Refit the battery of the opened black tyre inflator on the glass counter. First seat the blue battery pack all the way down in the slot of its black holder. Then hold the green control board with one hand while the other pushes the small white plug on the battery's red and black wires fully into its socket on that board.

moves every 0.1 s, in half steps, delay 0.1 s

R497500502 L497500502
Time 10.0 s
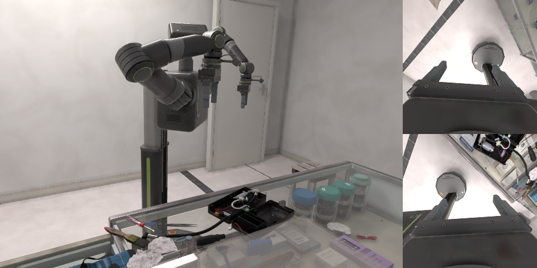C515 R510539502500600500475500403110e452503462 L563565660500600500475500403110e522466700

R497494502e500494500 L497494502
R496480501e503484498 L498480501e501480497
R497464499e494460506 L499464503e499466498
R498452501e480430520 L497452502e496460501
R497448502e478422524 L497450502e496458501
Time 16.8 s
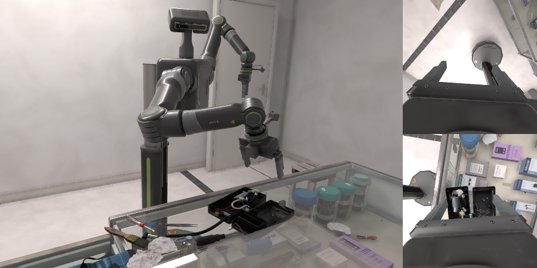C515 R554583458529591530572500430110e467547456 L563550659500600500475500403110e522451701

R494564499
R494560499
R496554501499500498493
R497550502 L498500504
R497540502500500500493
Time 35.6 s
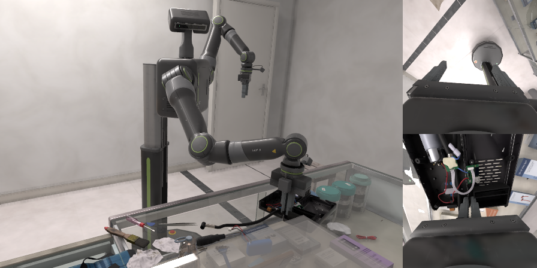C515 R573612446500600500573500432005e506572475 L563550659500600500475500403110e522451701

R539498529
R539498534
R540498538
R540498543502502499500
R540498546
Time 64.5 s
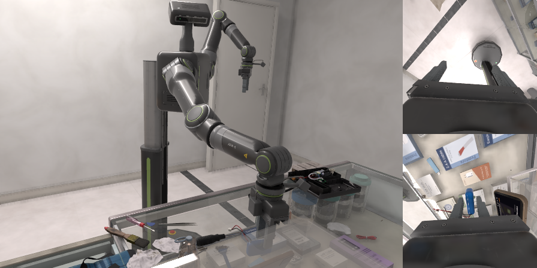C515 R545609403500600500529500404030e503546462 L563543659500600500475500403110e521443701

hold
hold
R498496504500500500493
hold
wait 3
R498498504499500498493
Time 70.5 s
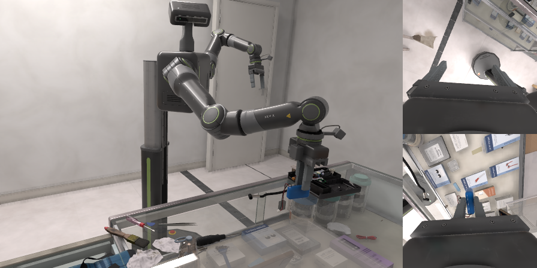C515 R575583430500600500529500404019e515546468 L583537660515596474437489423110e524469725

L545496513486530478500
L545502513486530478500e524600532
L547506512487530477500e525602524
L545510511487530477500
L545516506487530477500
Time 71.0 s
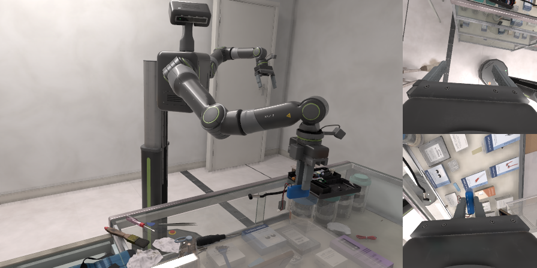C515 R575582430500600500529500404019e515546468 L598537663522587456416494446110e529494734

L545524499487530477500
L545528492487530477500
L544534483487530477500
L543540474487532477500
L541544463488532479500
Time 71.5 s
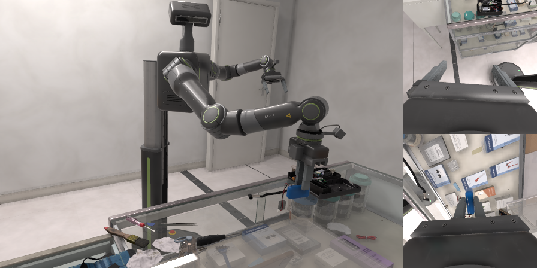C515 R575582430500600500529500404019e515546468 L612544661524575438404508473110e539525732

L536546452488532479500
L531548441488532479500
L527548432487534480500
L522546421487534480500
L515546411488534482500
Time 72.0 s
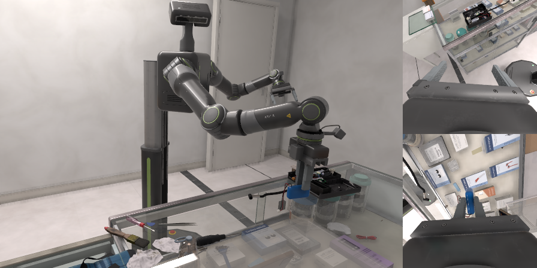C515 R575583430500600500529500404019e515546468 L622558646514562423403526503110e552554714

L510542402486534483500
L507534395482532483500
L505526389479530483500
L503520385477528484500
L501512382474524486500
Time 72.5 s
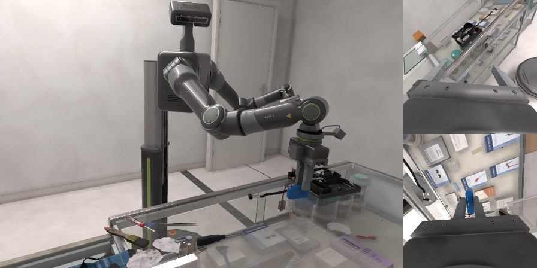C515 R575583430500600500529500404019e515546468 L625569618497548412414544527110e562571686

L499506379471520488500
L497500380472516490500
L495496384473512492500
L491494388474510493500
L485492395476510497500
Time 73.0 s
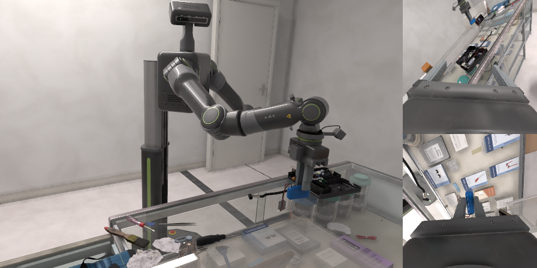C515 R575583429500600500529500404019e515546468 L625571583483524404425560528110e566576657

L481490402477508498500
L480492412480506499500
L478492421483504497500
L478492431486504497500
L478492442490504499500
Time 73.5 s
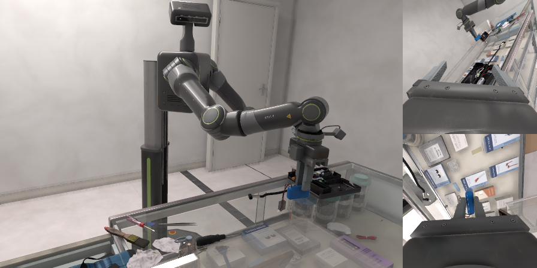C515 R575583429500600500529500404019e515546468 L620569554476503403429568520110e565574634

L482494454493502500500
L485494467494502499500
L488496479494502499500
L492496491
hold
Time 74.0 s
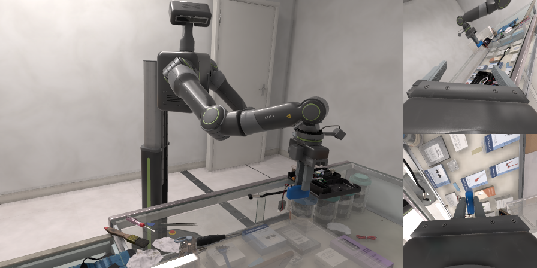C515 R575583429500600500529500404019e515546468 L616568543473497404430569518110e565573628

hold
L498498504
hold
hold
L494496506
hold
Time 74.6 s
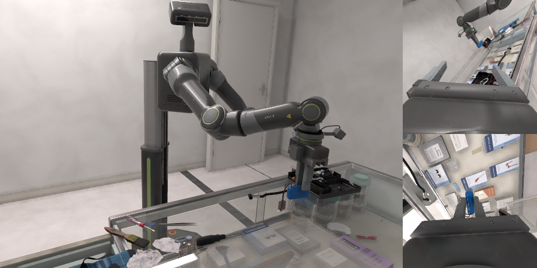C515 R575583430500600500529500404019e515546468 L616568543473497404430569517110e564573628

hold
hold
R507484524499488491500 L497496502500500500493
R514472546498476482500
R515466555496472479500
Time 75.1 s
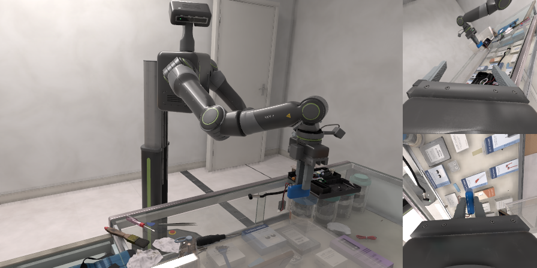C515 R576582431503600500532499405019e513547468 L616568543473497404430569517110e564573628

R517466554498472479500
R517466554498472479500 L498498504
R519466554498472479500 L499500503500500500493
R519468554498472479500
R517468554498472479500 L498498504500500500493
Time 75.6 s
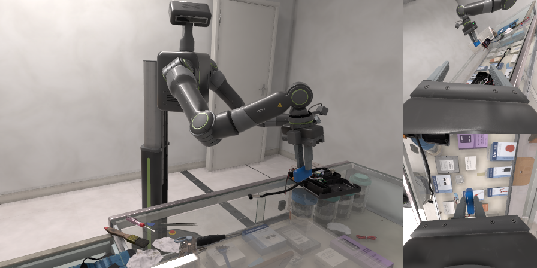C515 R581573446522598500555488418019e506551466 L616568543473497404430569518096e564573628

R515468552498472479500
R517468554497472478500 L495496503500500500493
R517470554497472478500
R515472552498472479500 L497498502500500500493
R515472552498472479500
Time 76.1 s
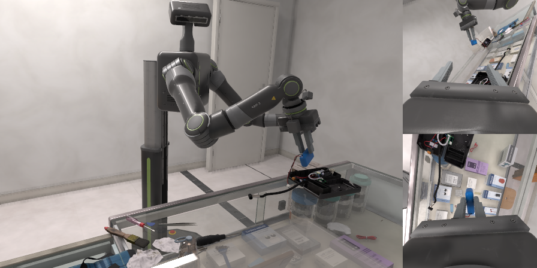C515 R587565460541591506571473436019e502553466 L616568543473498404430569518082e564573628

R517472554498472479500 L498498504499500498493
R515472555498472479500 L498498504
R514474553497472478500 L498498504500500500493
R513476552497472478500
R513476552498472479500 L497498502500500500493
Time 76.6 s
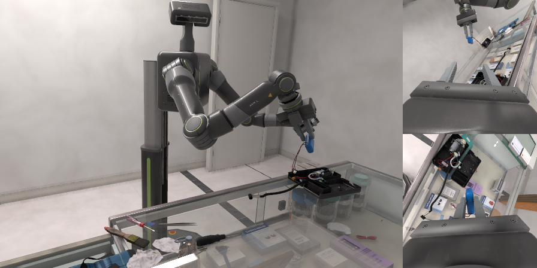C515 R592558474555582517579456457019e501554466 L616568543473497404430569518061e564573628

R514476553498472479500
R515478552498472479500 L498498504500500500493
R514480553497470478500
R511480553497472478500 L498496504500500500493
R510482551498472479500 L497496502
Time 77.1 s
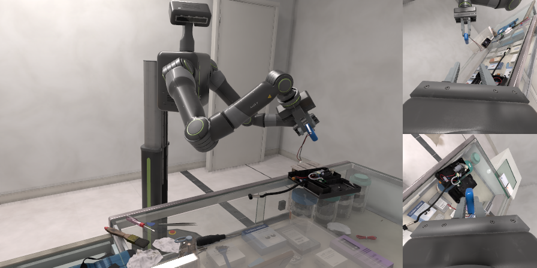C515 R596553488563570532577440481019e502557468 L616568543473498404430569518047e564573628

R510482551497472481500 L497498502500500500496
R512482550496472479500
R511482553497472478500
R510482551498472479500
R508482552498472479500
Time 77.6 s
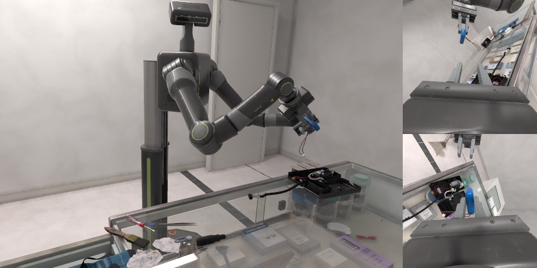C515 R600548502565559548566425502019e506561472 L616568543473498404430569518036e564573628

R508482552498472479500
R510482551498472479500
R509484549497472478500
R507484550497472478500
R505482552498472479500
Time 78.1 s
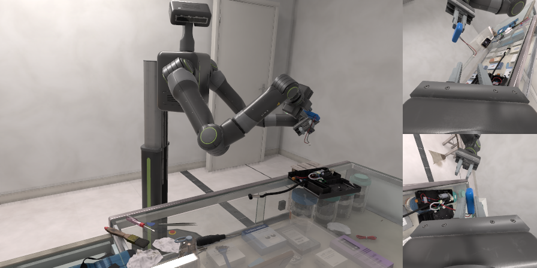C515 R603544515560547564546414520019e513565479 L616568543473498404430569518036e564573628

R507482550498472479500
R507484550498472479500
R506486549497474481500
R503490529497484488500
R499494510
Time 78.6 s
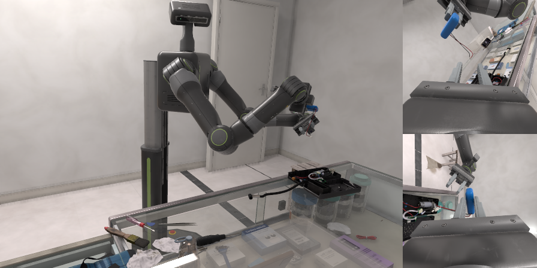C515 R606540529549538578522408531019e522566487 L616568543473498404430569518036e564573628

hold
hold
hold
R498498504
hold
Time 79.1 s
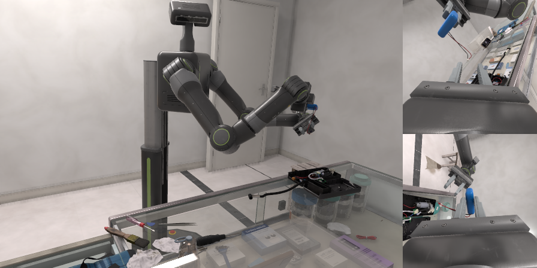C515 R606540529548538579520407532019e523566488 L616568543473498404430569518036e564573628

hold
hold
R497500502
hold
hold
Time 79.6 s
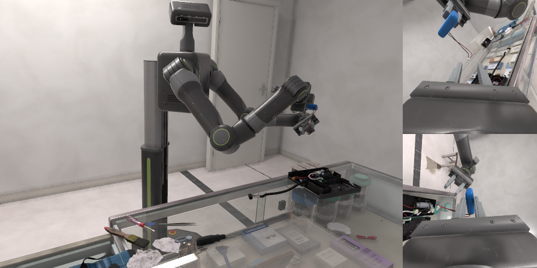C515 R606540530548538579520407532019e523566488 L616568543473498404430569518036e564573628

hold
hold
L490498478497498499497
L485498452494496499494
L482498445495496496500
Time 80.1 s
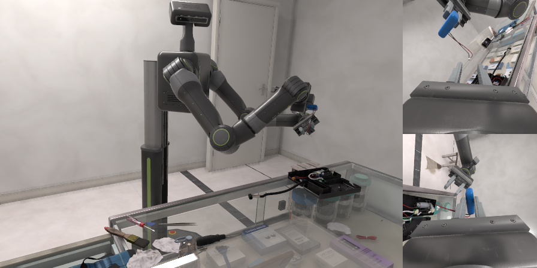C515 R606540530548538579520407532019e523566488 L616568541474497404430569517036e564573627

L484498451496496498500
L488498460497496499500
L490496471
L491496475
L491496479
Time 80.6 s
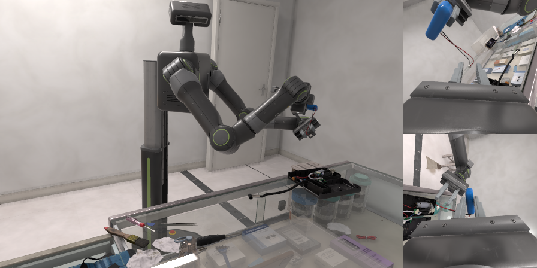C515 R606540529548538579520407532019e523566488 L612568528477494403430571512030e561571618

L493496490
hold
hold
hold
hold
L495498503496502501496
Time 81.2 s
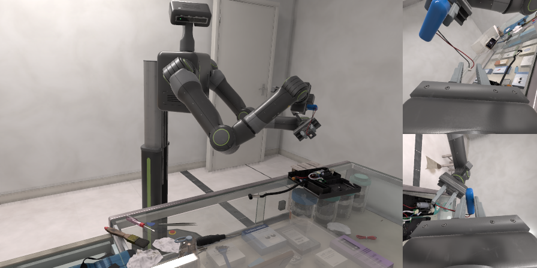C515 R606540530548538579520407532019e523566488 L612568524477494403430571512030e561570616

L494498502492504503492
L496496501492504503500
L497496502493502500500
L496498505496502501500
hold
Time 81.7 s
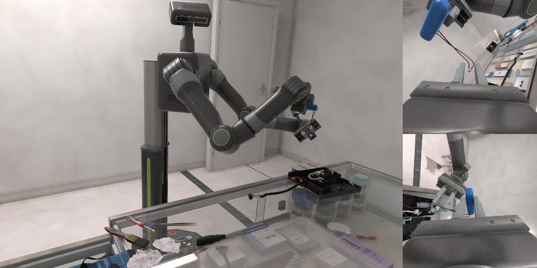C515 R606540529548538579520407532019e523566488 L611568524475489404430570510022e562568616

hold
hold
hold
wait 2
L494496502
hold
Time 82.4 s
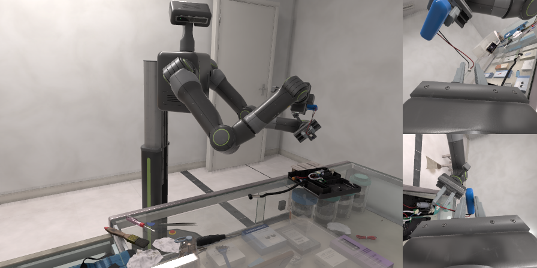C515 R606540529548538579520407532019e523566488 L611568524474488404429570510022e563568616

hold
hold
L496498505500500500478
hold
hold
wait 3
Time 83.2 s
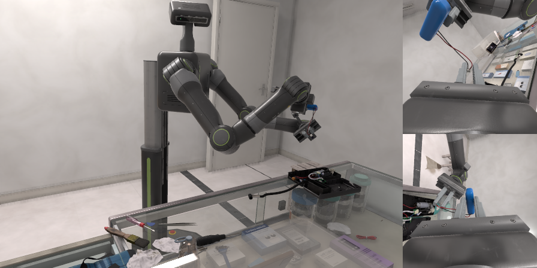C515 R606540529548538579520407532019e523566488 L611568524474488404429570510007e562568616

hold
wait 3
R505498504501510509490 L497500502
R514500503502518518500 L497502502502498503500
R517500503503520522500 L497502502505498504500
R517502503503522522500 L496502501505498504500
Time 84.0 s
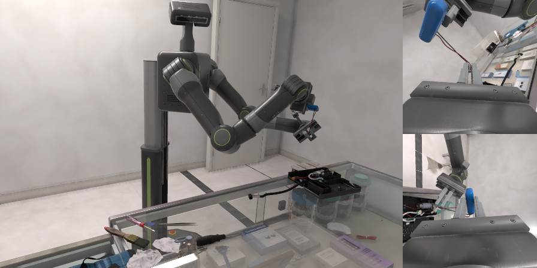C515 R608540529551540576528409529019e524566489 L611568524475489404429569510007e562568616

R517504503503524522500 L497504499503496505500
R517504501503524519500 L497506499503496505500
R517504501503522519500 L497504499505498504500
R516506502504522521500 L498504501506498506500
R516508502503524519500 L500506500506496506500
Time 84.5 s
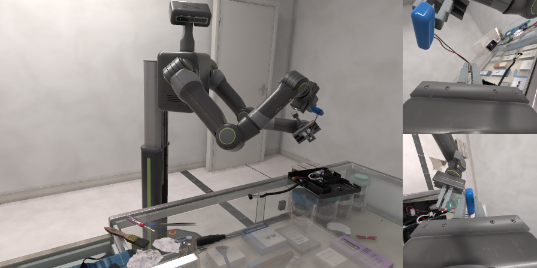C515 R613542529557549566552416517019e529565493 L611570523478492403425565512007e561570615

R516508502503526519500 L499506498506496506500
R514508500503526519500 L497506499506496506500
R515510497503526519500 L497506499506496506500
R514510500503526519500 L497506499506496506500
R514512500503526519500 L499508498507496507500
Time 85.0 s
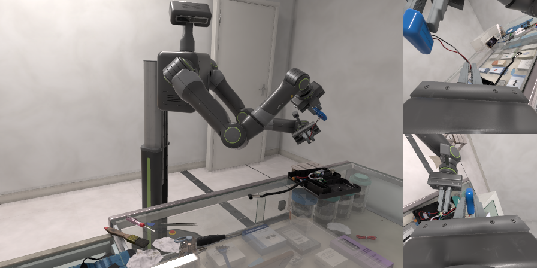C515 R618546528561559552571430497019e534565499 L612573521482497402421560513007e559571615

R514512500505526518500 L499508498509496506500
R513512498505526518500 L499508498508496504500
R511514498505528518500 L499508498507496507500
R509514496504528517500 L499508498507496507500
R509514496504528517500 L499508498507496507500
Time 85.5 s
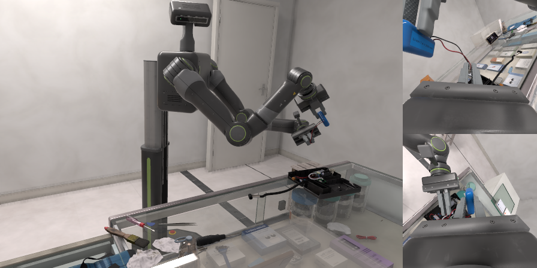C515 R622549527562568541579443477019e537565504 L612576520485503401417554514007e558572614

R510516493502530518500 L499508498507496507500
R508518490502530518500 L499508498509494506500
R506518487502530518500 L499510498509494506500
R503518483501530516500 L499510498507496507500
R504520481501530516500 L499510498507496507500
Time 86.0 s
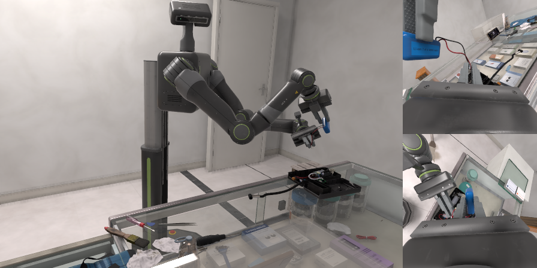C515 R625555524558577526577458452019e541564510 L613579519490510401413548514007e556572613

R502522477501530516500 L499508498507496507500
R501520476501532516500 L498508497507496507500
R501522476502532518500 L498508497509496506500
R499522474502530518500 L499508498509494506500
R498520472501530516500 L499508498507494507500
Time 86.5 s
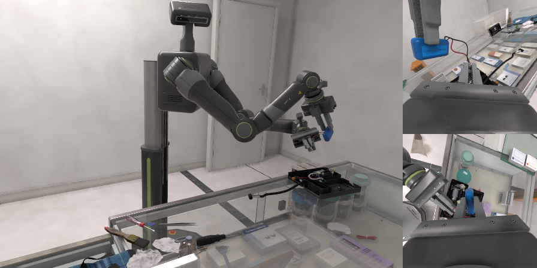C515 R626562517550586511565471430019e543562512 L613582517493517402410540514007e556572612

R497520471503532515500 L499510498507496507500
R498522472504532514500 L499510498507496507500
R497522473504532514500 L499508498507496507500
R495522474507532514500 L499508498507496507500
R495522474507532514500 L499508498509496506500
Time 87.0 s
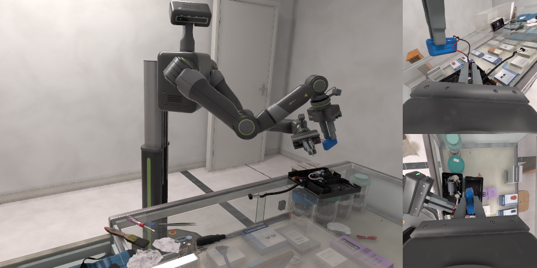C515 R627568508538592501544482412019e545560512 L614586516496524403406533512007e555572611

R496522476506532513500 L499508498509496506500
R496520479507532510500 L499506498507496507500
R495520482508532509500 L499506498506496506500
R494520484508532509500 L499508498506496506500
R494520487508532509500 L498508501507496507500
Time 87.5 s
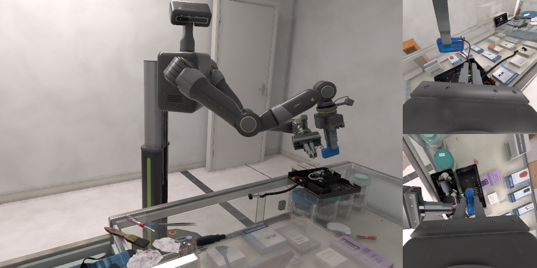C515 R626575501527596498516493402019e546557510 L615588514498531405404526511007e555570609

R494520487508534509500 L498508501506496506500
R494520487508534509500 L499506498506496506500
R492520488507532507500 L499506498506498506500
R491518489506532508500 L498504501505498504500
R489518488506534508500 L498506501505496504500
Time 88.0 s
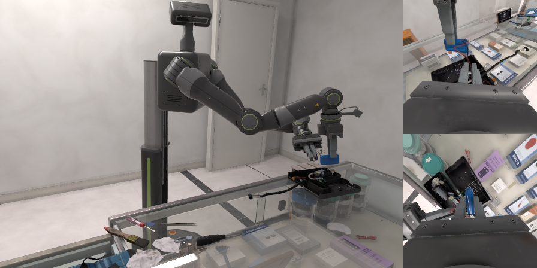C515 R625583497517599499481502402019e547554509 L615592513499537407402519509007e556569608

R489518491504534507500 L498504501505496504500
R486520490504534507500 L498504501505498504500
R486518490504534507500 L496504501505498504500
R486518493504534507500 L497502502505498504500
R484516494503534508500 L497500502
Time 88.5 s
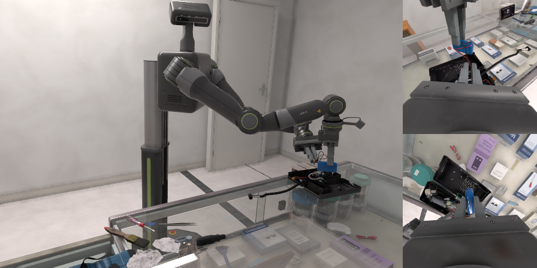C515 R622588493510599499453504412019e547554508 L616594512500542409401515507007e557568607

R484514494502532506500 L497500502501500502500
R485510496502532506500
R481512496502534506500
R482510498501534504500
R480510499501534504500
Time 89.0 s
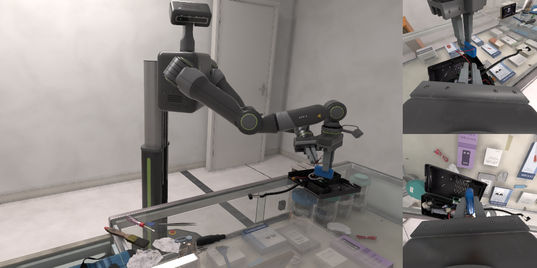C515 R619593491503600500427502432019e546554507 L616594512499543410401513507007e557567606

R480512499501534504500
R480512499501532504500
R488504501501520502500
R494498502
hold
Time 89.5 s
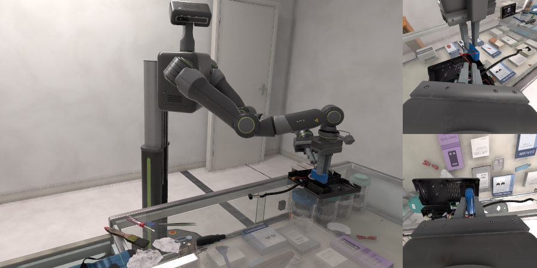C515 R615596490500600500411500455019e544557506 L616594512499543410401513507007e557567607

hold
hold
R498510504
R499522503
R499526503
